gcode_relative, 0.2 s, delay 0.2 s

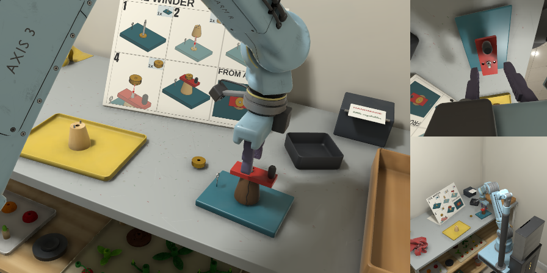R 522 -197 922, 0 0 -100, -100 4 0, 41. Base. Camera -37 -313 1287, 80 30 -52, 40 -92 7

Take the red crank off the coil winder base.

G91 G1 X-0.5 Y-0.1 Z-1.9
